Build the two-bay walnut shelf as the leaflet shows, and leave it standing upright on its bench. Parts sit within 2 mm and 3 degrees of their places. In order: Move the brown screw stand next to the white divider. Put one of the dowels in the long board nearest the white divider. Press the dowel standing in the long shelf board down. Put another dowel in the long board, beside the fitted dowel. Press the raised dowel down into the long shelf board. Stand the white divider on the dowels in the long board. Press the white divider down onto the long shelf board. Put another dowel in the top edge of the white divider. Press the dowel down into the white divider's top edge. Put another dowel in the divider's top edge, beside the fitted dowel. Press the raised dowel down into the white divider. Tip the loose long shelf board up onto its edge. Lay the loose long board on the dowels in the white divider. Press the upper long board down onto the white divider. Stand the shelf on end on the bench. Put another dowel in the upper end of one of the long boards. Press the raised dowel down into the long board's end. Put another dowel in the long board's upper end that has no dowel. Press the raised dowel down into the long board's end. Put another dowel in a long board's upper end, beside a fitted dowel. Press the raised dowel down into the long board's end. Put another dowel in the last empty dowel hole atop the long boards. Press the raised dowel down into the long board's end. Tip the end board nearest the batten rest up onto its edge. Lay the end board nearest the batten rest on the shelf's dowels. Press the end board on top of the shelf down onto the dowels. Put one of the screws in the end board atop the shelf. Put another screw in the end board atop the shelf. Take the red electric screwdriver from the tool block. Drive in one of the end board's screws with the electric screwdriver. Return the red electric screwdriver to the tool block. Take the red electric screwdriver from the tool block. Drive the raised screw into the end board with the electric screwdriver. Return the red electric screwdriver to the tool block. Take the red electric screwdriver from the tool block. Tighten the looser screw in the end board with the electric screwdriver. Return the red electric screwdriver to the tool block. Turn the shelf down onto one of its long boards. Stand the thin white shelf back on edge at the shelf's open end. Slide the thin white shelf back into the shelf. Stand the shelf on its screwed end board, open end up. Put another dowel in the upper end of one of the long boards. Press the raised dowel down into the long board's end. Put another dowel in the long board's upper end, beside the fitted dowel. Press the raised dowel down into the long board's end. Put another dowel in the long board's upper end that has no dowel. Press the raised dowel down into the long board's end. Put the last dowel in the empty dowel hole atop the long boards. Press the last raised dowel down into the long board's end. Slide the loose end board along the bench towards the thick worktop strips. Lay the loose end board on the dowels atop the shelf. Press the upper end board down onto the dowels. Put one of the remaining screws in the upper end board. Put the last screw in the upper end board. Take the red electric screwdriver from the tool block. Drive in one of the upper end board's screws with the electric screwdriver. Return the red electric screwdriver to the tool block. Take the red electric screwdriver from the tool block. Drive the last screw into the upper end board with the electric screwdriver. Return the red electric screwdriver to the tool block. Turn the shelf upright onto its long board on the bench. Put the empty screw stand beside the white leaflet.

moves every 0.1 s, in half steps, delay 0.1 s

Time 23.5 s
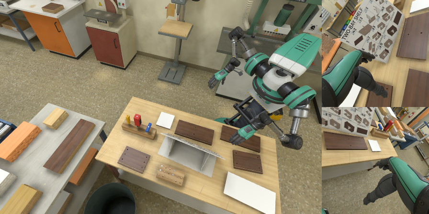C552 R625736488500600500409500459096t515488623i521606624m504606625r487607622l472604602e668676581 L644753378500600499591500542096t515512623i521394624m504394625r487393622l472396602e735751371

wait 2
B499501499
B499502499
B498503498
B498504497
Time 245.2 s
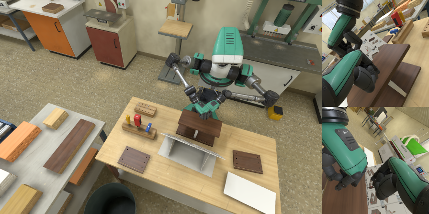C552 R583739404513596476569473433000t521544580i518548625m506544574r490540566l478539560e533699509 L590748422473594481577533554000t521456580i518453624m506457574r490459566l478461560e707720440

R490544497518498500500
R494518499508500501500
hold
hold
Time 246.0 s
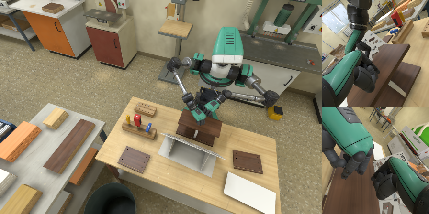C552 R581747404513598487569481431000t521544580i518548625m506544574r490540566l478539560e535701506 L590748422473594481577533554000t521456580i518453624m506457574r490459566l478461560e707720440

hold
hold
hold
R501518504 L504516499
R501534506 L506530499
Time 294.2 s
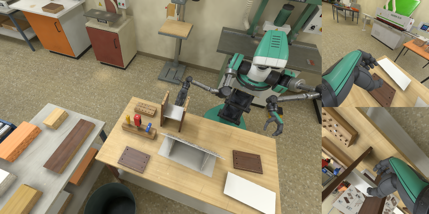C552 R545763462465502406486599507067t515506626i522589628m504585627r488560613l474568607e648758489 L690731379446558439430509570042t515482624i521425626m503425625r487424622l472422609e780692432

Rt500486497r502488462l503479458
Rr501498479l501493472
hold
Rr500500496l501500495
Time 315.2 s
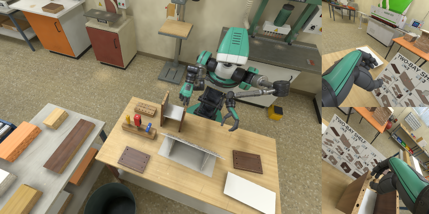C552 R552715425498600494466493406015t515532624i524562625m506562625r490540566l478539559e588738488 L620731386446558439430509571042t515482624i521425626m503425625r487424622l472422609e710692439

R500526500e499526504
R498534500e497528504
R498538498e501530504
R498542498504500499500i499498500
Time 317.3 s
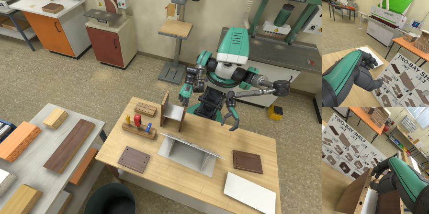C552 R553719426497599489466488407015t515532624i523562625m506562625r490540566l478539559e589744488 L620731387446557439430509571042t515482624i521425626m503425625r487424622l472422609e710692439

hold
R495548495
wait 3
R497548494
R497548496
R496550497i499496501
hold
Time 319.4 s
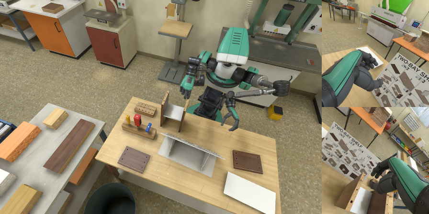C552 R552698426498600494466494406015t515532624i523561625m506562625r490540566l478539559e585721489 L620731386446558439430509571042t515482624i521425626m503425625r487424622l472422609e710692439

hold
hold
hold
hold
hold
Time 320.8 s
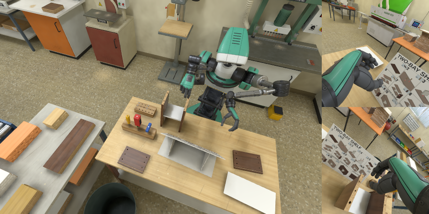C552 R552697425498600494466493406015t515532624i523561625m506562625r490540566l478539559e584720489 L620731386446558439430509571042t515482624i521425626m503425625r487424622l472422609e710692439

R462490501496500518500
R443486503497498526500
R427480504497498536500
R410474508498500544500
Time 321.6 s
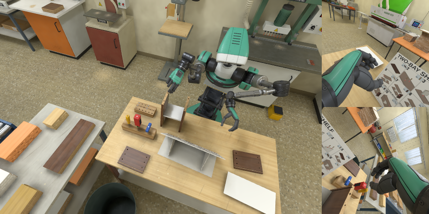C552 R517686430447584493475477406015t515532624i523561625m506562625r490540566l478539559e574718493 L620731386446558439430509571042t515482624i521425626m503425625r487424622l472422609e710692439

R360422566523510582500e457500521
R360406582533514587500e454500526
R368396595544520591500e454500528
R381382607554526594500e451498532
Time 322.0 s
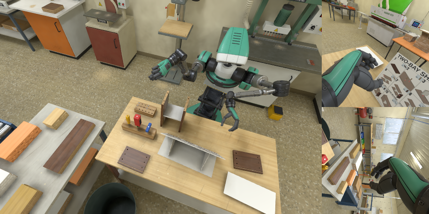C552 R486666445409539512480484403015t515532624i523561625m506562625r490540566l478539559e564717498 L620731386446558439430509571042t515482624i521425626m503425625r487424622l472422609e710692439

R398374618562534593500e449500538
R419368622572542592500e448500542
R442366621581550589500e452500544
R467370615585556586500e454502544
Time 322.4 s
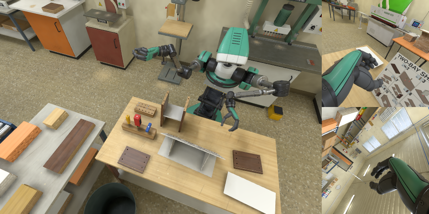C552 R466637471414464537457511410015t515532624i523562625m506562625r490540566l478539559e554716507 L620731386446558439430509571042t515482624i521425626m503425625r487424622l472422609e710692439

R488378603590564583500e453502548
R507390586592570579500e455502552
R519406567593576575500e458502555
R526428548593580571500e460502555
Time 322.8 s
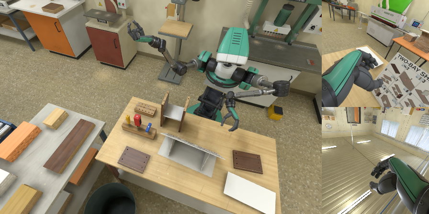C552 R466610490469407520413519454015t515532624i523562625m506562625r490540566l478539559e545715518 L620731386446558439430509571042t515482624i521425626m503425625r487424622l472422609e710692439

R528450530592582567500e464504556
R524470515586582564500
R518492504583580561500
R508512497579576559500e475500555
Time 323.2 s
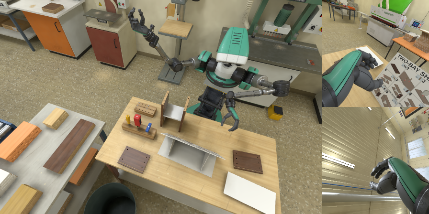C552 R473600494510409461403483515015t515532624i523562625m506562625r490540566l478539559e538715529 L620731386446558439430509571042t515482624i521425626m503425625r487424622l472422609e710692439

R501528496575572556500
R492540497570566554500
R484548500564560549500
R479554503560552546500
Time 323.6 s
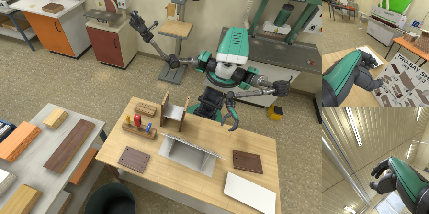C552 R472609491506448415434434536015t515532624i523562625m506562625r490540566l478539559e534716539 L620731386446558439430509571042t515482624i521425626m503425625r487424622l472422609e710692439

R477556507555544542500
R476556511548538537500
R476552511542532532500
R480546512537526527500
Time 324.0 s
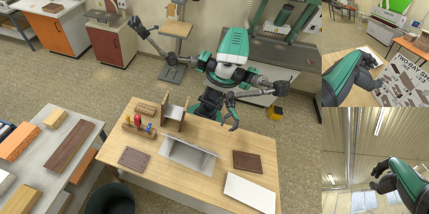C552 R467622492487483402467408521015t515532624i523562625m506562625r490540566l478539559e532716547 L620731386446558439430509571042t515482624i521425626m503425625r487424622l472422609e710692439

R484538512530520520500
R489528511522514515500
R491518507513508510500
R495508505505504505500
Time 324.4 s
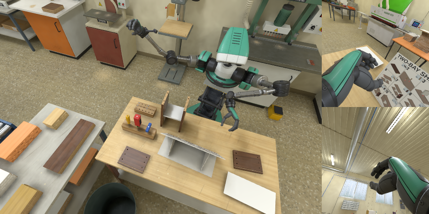C552 R463630494475500403483402505015t515532624i523562625m506562625r490540566l478539559e532716551 L620731386446558439430509571042t515482624i521425626m503425625r487424622l472422609e710692439

hold
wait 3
R502498500
hold
R502498500
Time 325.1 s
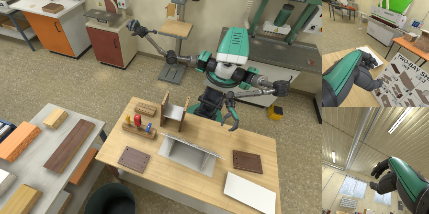C552 R462631494474501404484401504015t515532624i523562625m506562625r490540566l478539559e532716551 L620731386446558439430509571042t515482624i521425626m503425625r487424622l472422609e710692439

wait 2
R501524496508500497500
R499552490517502492500
R498580484526504489500
R499594480532504488500
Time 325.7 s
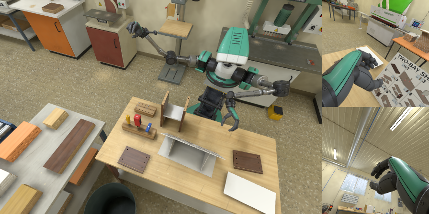C552 R462638493473509404480402496015t515532624i523562625m506562625r490540566l478539559e531723556 L620731386446558439430509571042t515482624i521425626m503425625r487424622l472422609e710692439

R499602480534504486500
R499604480534504486500e499528552
R499606478534504486500
R499604478532504486500
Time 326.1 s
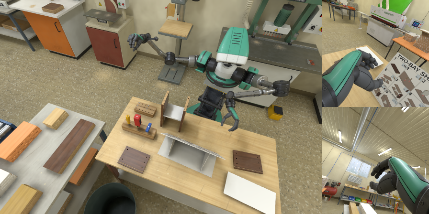C552 R462661489472535411470408474015t515532624i523562625m506562625r490540566l478539559e530730566 L620731386446558439430509571042t515482624i521425626m503425625r487424622l472422609e710692439

R499604476534502486500
R499604476534502486500
R499604478534504486500
R497604477534506486500
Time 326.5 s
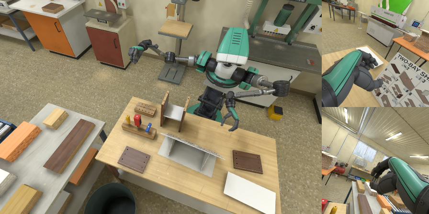C552 R461685484474558423461420454015t515532624i523562625m506562625r490540566l478539559e531733572 L620731386446558439430509571042t515482624i521425626m503425625r487424622l472422609e710692439

R497604477534504486500
R497604475534504486500
R497606475534504486500e499502494
R497606475534504486500
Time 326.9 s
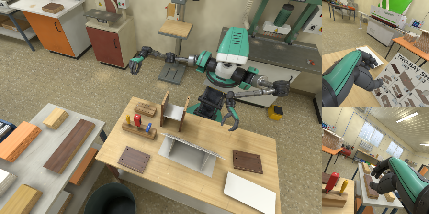C552 R461708479479577440451438438015t515532624i523562625m506562625r490540566l478539559e531734571 L620731386446558439430509571042t515482624i521425626m503425625r487424622l472422609e710692439

R497604475532506486500
R497606473532506486500
R497606475534504486500
R497606475534504486500
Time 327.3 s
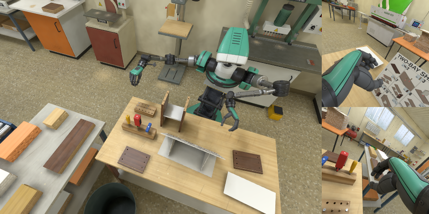C552 R460732475486591461443460428015t515532624i523562625m506562625r490540566l478539559e531737565 L620731386446558439430509571042t515482624i521425626m503425625r487424622l472422609e710692439

R497606473534504486500
R495608473534506488500
R495606475532506488500
R497602477530504488500
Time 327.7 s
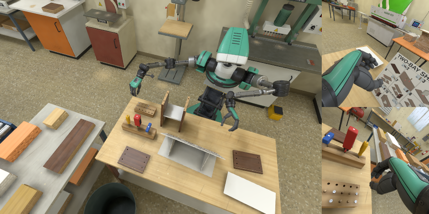C552 R460755470495599485438485423015t515532624i523562625m506562625r490540566l478539559e531739553 L620731386446558439430509571042t515482624i521425626m503425625r487424622l472422609e710692439

R498590482523502491500
R500576488515502496500
R499562496
R500552500
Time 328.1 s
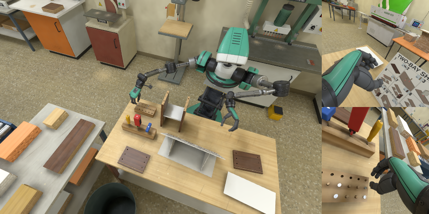C552 R460774467501600500436500423015t515532624i523562625m506562625r490540566l478539559e532742545 L620731386446558439430509571042t515482624i521425626m503425625r487424622l472422609e710692439

R500530500500500500500
R500510500
hold
hold
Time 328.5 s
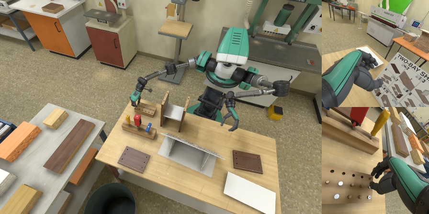C552 R460779467501600500436501423015t515532624i523562625m506562625r490540566l478539559e533744545 L619731386446558439430509571042t515482624i521425626m503425625r487424622l472422609e710692439

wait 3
R500498502
hold
hold
R500500500
hold
R497504496
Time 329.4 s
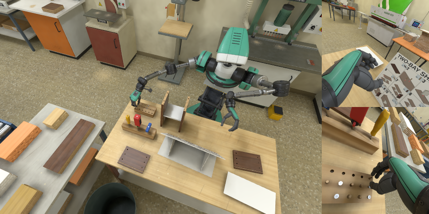C552 R459779468501600500436500423015t515532624i523562625m506562625r490540566l478539559e533744545 L620731386446558439430509571042t515482624i521425626m503425625r487424622l472422609e710692439

R493516491500500502500
R491524489
R491526493
R495522495
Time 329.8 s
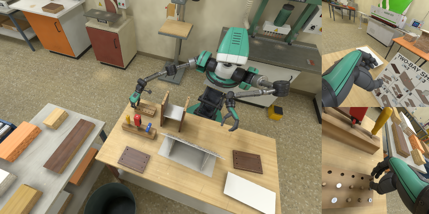C552 R458783466500600500436500423015t515532624i523562625m506562625r490540566l478539559e534744542 L620731386446558439430509571042t515482624i521425626m503425625r487424622l472422609e710692439

R498520498500502500500
R500514500
R500506500
hold
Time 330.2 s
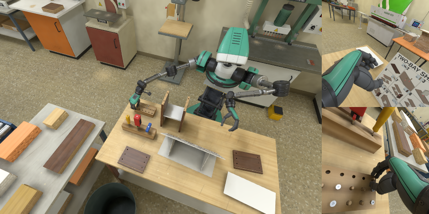C552 R457786466500600500436500423015t515532624i523562625m506562625r490540566l478539559e534745541 L620731386446558439430509571042t515482624i521425626m503425625r487424622l472422609e710692439

hold
R500500500
R500498500t500502500i500498500m500498500
Rt500504500i500496500m500495500
Ri500495500
R500498500t500504500i500495500m500495500
Rt500504500i500495500m500495500
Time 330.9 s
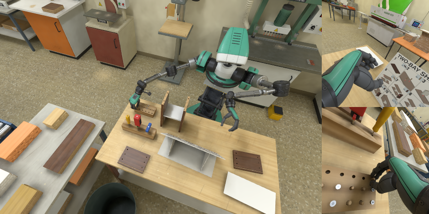C552 R457786466500600500436500423007t515535624i523557625m506557625r490540566l478539559e534745541 L620731386446558439430509571042t515482624i521425626m503425625r487424622l472422609e710692439

Rt500504500i500495500m500495500
Rt500504500i500495500m500495500
Rt500502499i500499499m500499499l501500500
Rt500503499i499499499r500500498l501500499
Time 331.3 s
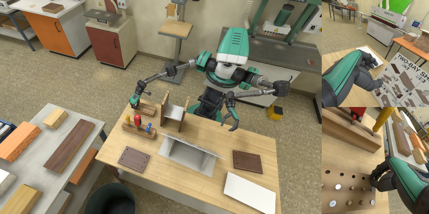C552 R457786466500600500436500423000t515538625i524553626m506552626r490540566l478539559e534745541 L620731386446558439430509571042t515482624i521425626m503425625r487424622l472422609e710692439

Rt500505499i499498499m500498499r500500497l501501498
Ri500497499l500500498
Rr500501498l500500498
hold
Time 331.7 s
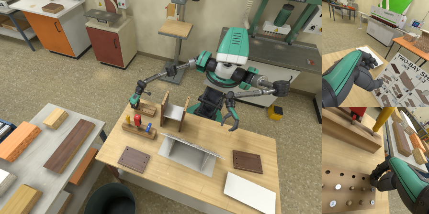C552 R457786466500600500436500423000t515539625i524553625m506553626r490540563l479539557e534745541 L620731386446558439430509571042t515482624i521425626m503425625r487424622l472422609e710692439

hold
hold
hold
hold
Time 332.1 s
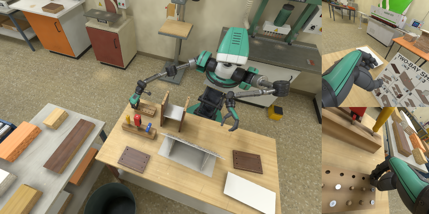C552 R457786466500600500436500423000t515539625i524552625m507553626r490541562l479539556e534745541 L620731386446558439430509571042t515482624i521425626m503425625r487424622l472422609e710692439

hold
hold
hold
hold
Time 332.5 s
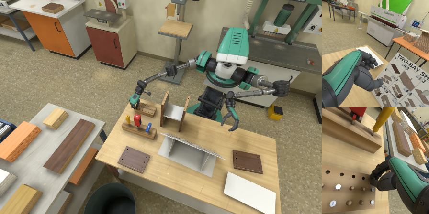C552 R457786466500600500436500423000t515539625i524552625m507553626r490541562l479539556e534745541 L620731386446558439430509571042t515482624i521425626m503425625r487424622l472422609e710692439

hold
R500496500
R500484500
R500466500e496482503
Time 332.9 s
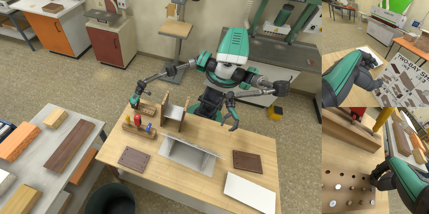C552 R457786466500600500436500423000t515539625i524552625m507553626r490541562l479539556e534744541 L620731386446558439430509571042t515482624i521425626m503425625r487424622l472422609e710692439

R502446500e496474503
R508432497500498500500
R530422486500494500500
R552418475500492500500
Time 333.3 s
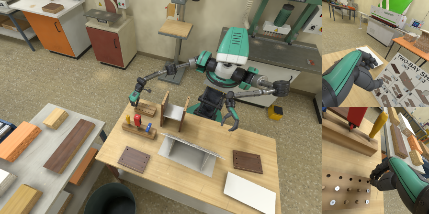C552 R459774465500600500437500423000t515539625i524552625m507553626r490541562l479539556e533739542 L620731386446558439430509571042t515482624i521425626m503425625r487424622l472422609e710692439

R563416468500490500500
R569416465500488500500
R571418463500488500500
R571418463502488500500
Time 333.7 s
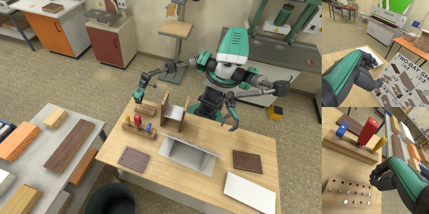C552 R472756458499600500443499418000t515539625i524552625m507553626r490541562l479539556e532736542 L620731386446558439430509571042t515482624i521425626m503425625r487424622l472422609e710692439

R569418465502488498500
R569418465500488498500
R569420463500488498500e510460471
R569418465500488500500
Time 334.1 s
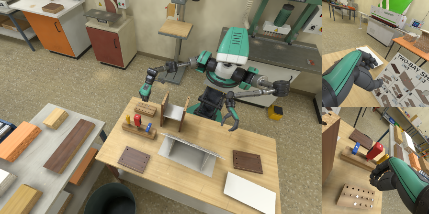C552 R487739450500600500450500413000t515539625i524552625m507553626r490541562l479539556e534729536 L620731386446558439430509571042t515482624i521425626m503425625r487424622l472422609e709692439

R569418465500488500500
R571418463500486500500
R569418463500486500500
R569420465500488500500
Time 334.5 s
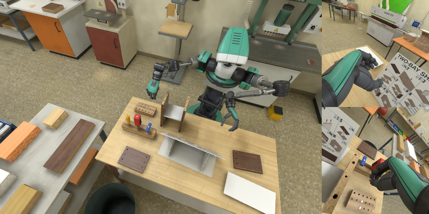C552 R502722442499600500458500409000t515539625i524552625m507553626r490541562l479539556e538720527 L620731386446558439430509571042t515482624i521425626m503425625r487424622l472422609e710692439

R567430467500490498500
R561448470500490500500
R539488481
R515526494500498500500
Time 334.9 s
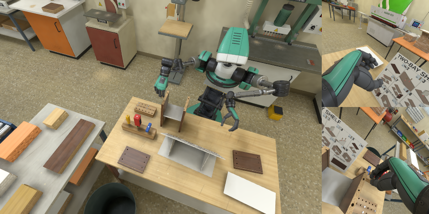C552 R515709435499600500466500406000t515539625i524552625m507553626r490541562l479539556e543713520 L620731386446558439430509571042t515482624i521425626m503425625r487424622l472422609e710692439

R500530500
hold
hold
hold
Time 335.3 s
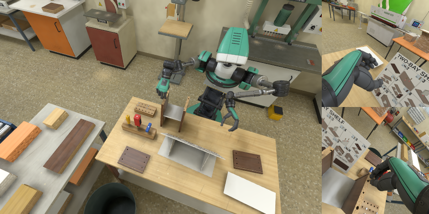C552 R515714435500600500466500406000t515539625i524552625m507553626r490541562l479539556e542716521 L619731386446558439430509571042t515482624i521425626m503425625r487424622l472422609e710692439

R502500500
hold
R498506502498500500500
R499512504494500503500
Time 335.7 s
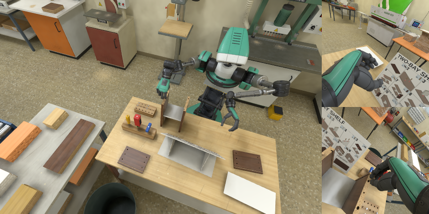C552 R516714435500600500466500406000t515539625i524552625m507553626r490541562l479539556e542717522 L620731386446558439430509571042t515482624i521425626m503425625r487424622l472422609e710692439

R499516504492500503500
R498514502
R498512500
R498510498
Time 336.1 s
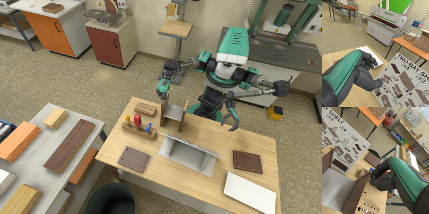C552 R515717435498600496466496406000t515539625i524552625m507553626r490541562l479539556e539721524 L619731386446558439430509571042t515482624i521425626m503425625r487424622l472422609e710692439

R500508500
hold
hold
hold
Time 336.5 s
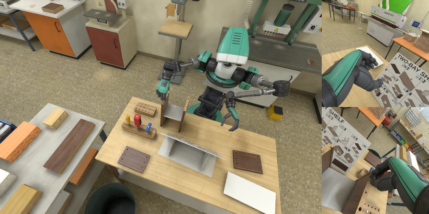C552 R515718435498600496466496406000t515539625i524552625m506552625r490541562l479539556e539722525 L620731386446558439430509571042t515482624i521425626m503425625r487424622l472422609e710692439

Rt500503499i499499500r500500499
Rt500499499i500503500m500504500r500500501l500500501
Rt500494499i501508500m500509500r500500502l500500502
Rt500493500i501509500m500510500r500499503l500499502
Rt500494500i499508500m500508500r500500502l500500502
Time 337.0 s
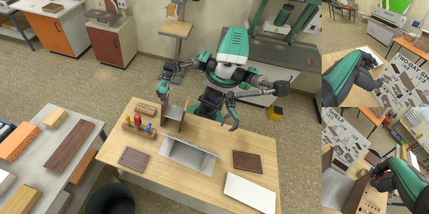C552 R515718435498600496466496406009t515535624i525559625m506559625r490541564l478539558e539722525 L620731386446558439430509571042t515482624i521425626m503425625r487424622l472422609e710692439

Ri499503500m500503500r500500502
Rt500499500
hold
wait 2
R500488500
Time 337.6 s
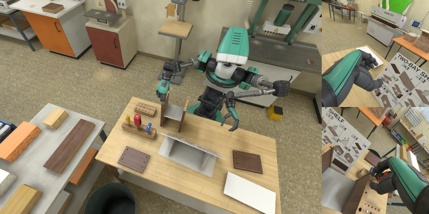C552 R515718435498600496466496406015t515531624i524562625m506562625r490541566l478539559e539722525 L620731386446558439430509571042t515482624i521425626m503425625r487424622l472422609e710692439

R500472502
R499470510
R495484522
R495502524
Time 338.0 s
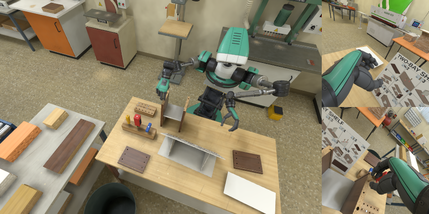C552 R515714436498600496466496406015t515532624i524562625m506562625r490541566l478539559e539720525 L620731386446558439430509571042t515482624i521425626m503425625r487424622l472422609e710692439

R496518516
R497526504
R498530500e492514513
R498536500
